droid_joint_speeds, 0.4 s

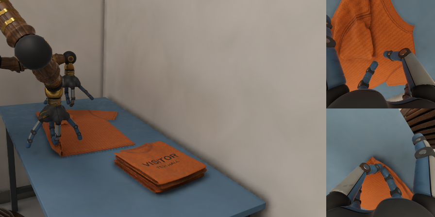R joints 71 59 -139 116 37 -69 -20, 377 -234 872, 0 0 -100, 0 100 0, 0, tips 0 -6 177, 118 0 177, 0 13 177, -116 0 177. L joints 44 11 -48 90 8 -98 -84, 601 271 891, 0 0 -100, -2 100 0, 30, tips 0 25 179, 145 0 158, 0 -25 179, -146 0 157. Torso joints 614. Base. Camera 21 -1631 1489, 53 79 -30, 84 -54 7

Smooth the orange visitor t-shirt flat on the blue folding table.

[-0.08, -0.02, 0.15, -0.11, 0.11, -0.01, -0.10, 1.00, 0.000, 0.000, 0.000, 0.000, 0.000, 0.000, 0.000, 0.000, 0.000, 0.000, 0.000, 0.000, 0.00, 0.00, 0.00, 0.01, 0.00, -0.01, 0.00, 0.85, 0.000, 0.000, 0.000, 0.000, 0.000, 0.000, 0.000, 0.000, 0.000, 0.000, 0.000, 0.000, -0.004, 0.000, 0.000, 0.000]
